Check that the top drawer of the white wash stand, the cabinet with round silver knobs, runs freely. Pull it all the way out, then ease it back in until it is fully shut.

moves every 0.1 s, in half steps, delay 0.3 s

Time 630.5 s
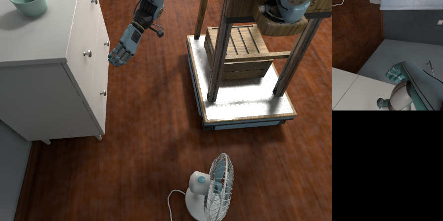C558 R447661421419559492510500400056t515512624i521582625m504582625r488583622l473585609e521538445

R448514562498500514500e474554516
R465508543e482538507
R482504522
hold
hold
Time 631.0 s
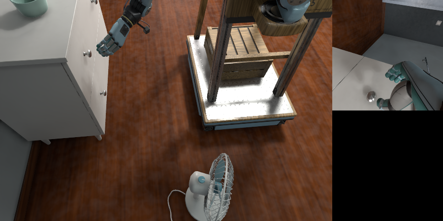C558 R432665439413548491510500401056t515512624i521582625m504582625r488583622l473585609e513552449

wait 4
R503496500
hold
hold
hold
R479506499t500503500i500498500m500498500r500498500l500497500
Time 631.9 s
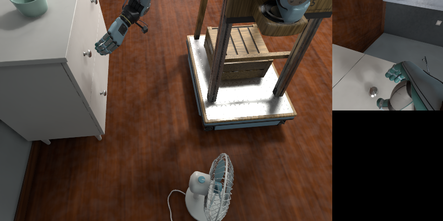C558 R431665440412547491510500401056t515512624i521582625m504582625r488583622l473585609e511555449

R455518495t500501500i500499500m500499500r500495500l500495500
R438530493t500512499i500494500m500497499
R435532493t500501500i500499500m500499500r500499500
R442532495t500501500i500499500r500499500
R453528496t501512499i500493500m500495500r500495500l500496500
R468520498t500500501i500499500m500499500r500499500l500498500
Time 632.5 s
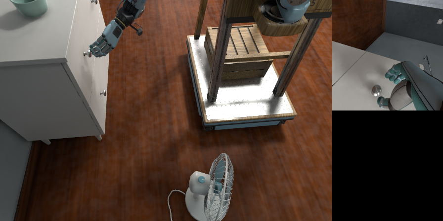C558 R423669439413548491510500401046t515518624i521579625m504580625r488579622l473580609e509560449

R480510498t500501500i500497500m500497500r500497500l500495500
R492504499t500497500i500496500m500495500r500495500l500493500
R497500500i500491500m500491500r500491500l500490500
Rt500499500i500490500m500489500r500489500l500490500
Ri500489500m500489500l500495500
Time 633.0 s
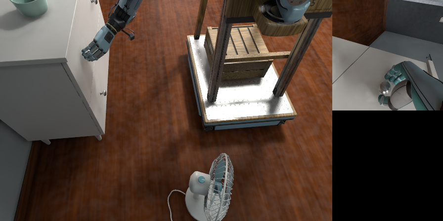C558 R414674438413548491510500401041t515520624i521575625m504577625r488576622l472576609e506569448

Rt500510499i500496499m500499499r500497500l500499500
Rt502527493i499489496m500498498
Rt504540485i499482492m500494496
R501498502t505540483i499477491m500491496
R501496502t505541482i499473490m501488496r500498500l500499500
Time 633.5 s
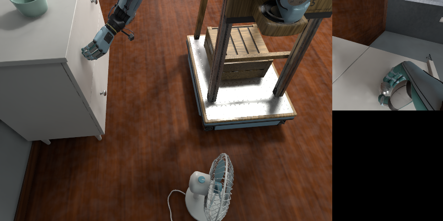C558 R414674438412547491510500401030t515520624i521565626m504564625r488564622l472566609e506570448

Rr500495500l500497500
Ri500472489
Rt504535485i500474490m500490496r500498500
Rt504535486
R503500500t503536485i495474490r500502500
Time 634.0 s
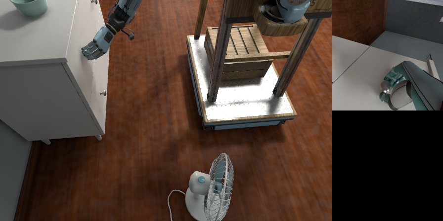C558 R414675439412547491510500400025t515526624i520568626m504565625r488561622l472564609e506570449

Rt505539482i499471489m501491496r500501500
Rt504533487i500475491m501493497
R506498501t503532488i496476491
R511498501t504535485i491476490m501492496
R524496501t506539483i494473489m501491496
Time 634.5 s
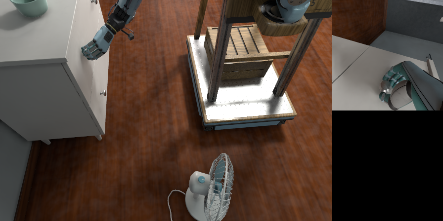C558 R414674439412547491510500400023t516527624i528566626m504563624r488561621l472563609e506570449

R544494503
R568494505i499471488m502490495
R594494509t507540481i503474490m502491495e514458512
R614494511
R625496512
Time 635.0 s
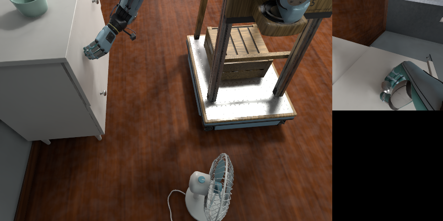C558 R417675439412548492510500400025t513527624i517568626m502564625r488561622l472563609e506569449

R634498511e512468486
R638498512e509474480
R641498513e508478488
R641498513e509480505
R640498511e508486517
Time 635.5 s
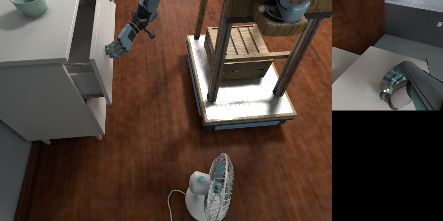C558 R441674442412547492509500400024t515527623i521569626m504564625r488561622l472563609e509560450

R640498511e504494515
R634498511e497508493
R624498511e493516488
R613498510
R599498508
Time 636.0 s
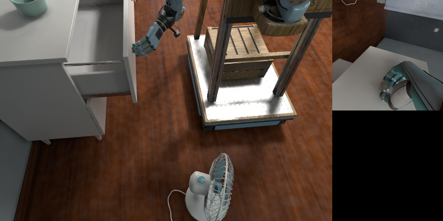C558 R471674445412547492509500400024t515527623i522569626m504564625r488561622l472563609e511556450

R585498507
R571498505
R555498505
R542498502
R528498500i498472490m501492497
